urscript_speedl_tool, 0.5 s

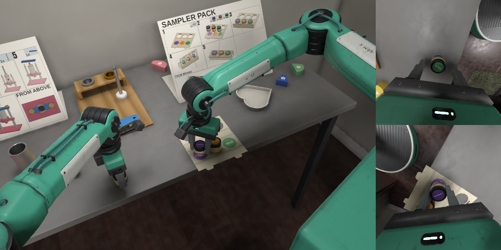R 1 683 583, 0 100 -1, -92 0 38, 38. L -235 679 491, 0 100 0, 41 0 -91, 68. Camera 716, -4 71 71, 100 5 0

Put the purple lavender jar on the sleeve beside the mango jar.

speedl(in_tool([0.001, 0.000, 0.017, 0.00, 0.00, 0.00]), a=5) # right
rq_move(255) # right
speedl(in_tool([0.001, 0.001, 0.024, 0.00, 0.00, 0.00]), a=5) # left
rq_move(97) # left
